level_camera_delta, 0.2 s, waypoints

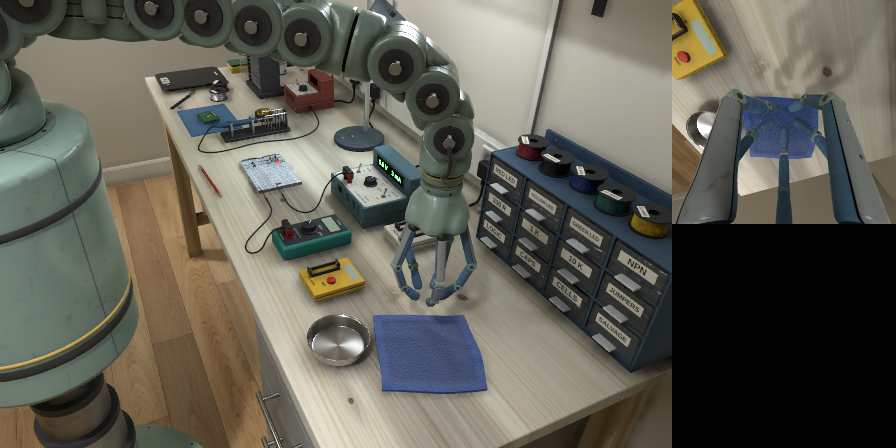R 151 594 682, 0 100 0, 61 0 -79, 30, tips 0 -21 191, 20 -7 191, 12 17 191, -12 17 191, -20 -7 191. Camera 665, 0 56 83, 100 0 0

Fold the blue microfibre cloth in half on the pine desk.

R500502499500500500501t500500500i500500500m500500500r500500500l500500500
